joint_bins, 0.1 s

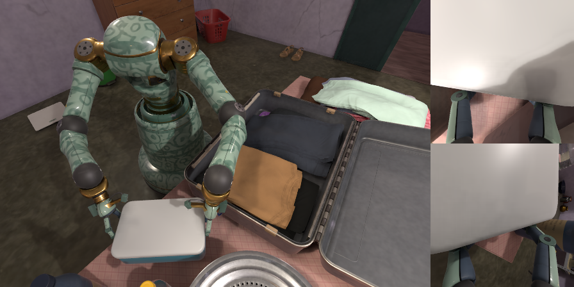R joints 78 10 -57 68 44 -56 32, 628 46 93, 53 43 -73, 78 10 62, 33, tips 0 -22 97, 0 22 96. L joints 78 42 -44 65 -113 82 -164, 596 276 92, 25 -20 -95, -97 -11 -23, 28, tips 0 19 97, 0 -19 97. Torso joints 31. Camera 818 344 666, -67 -9 -74, -9 100 -4

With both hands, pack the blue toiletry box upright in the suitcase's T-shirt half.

134 128 131 134 130 118 131 100 128 128 128 128 128 128 135 131 129 132 131 137 131 83 128 128 127 128 128 128 128
